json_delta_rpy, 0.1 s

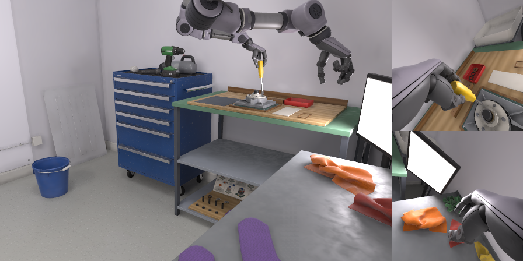R 380 -400 1120, 0 0 -100, 98 -18 0, 41, tips 15 19 124, 23 75 126, 5 75 125, -11 40 66, -27 38 59. L 440 433 1097, 18 1 -98, -96 -21 -17, 19, tips 14 -29 124, 22 -64 125, 5 -61 125, -12 -43 56, -28 -40 50. Base. Camera -207 -1330 1243, 15 95 -29, 99 -15 1

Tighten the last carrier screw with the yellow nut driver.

{"left": {"position": {"x": -0.4, "y": 0.2, "z": 0.3}, "rotation": {"roll": 1.2, "pitch": -0.2, "yaw": -6.1}, "grip": 0.04}}
